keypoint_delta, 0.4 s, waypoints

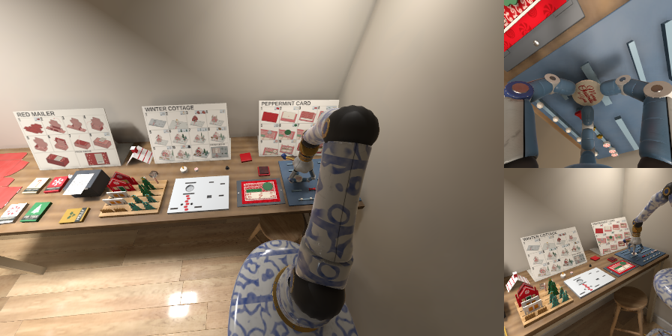R 225 681 521, -1 100 0, 82 0 57, 36, tips 0 -26 132, 22 13 132, -23 13 133. Base. Head -5 49. Camera 726, 0 76 65, 100 0 0

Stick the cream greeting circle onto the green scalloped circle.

R402504483511499508487499491t500501499i497499499m503498499
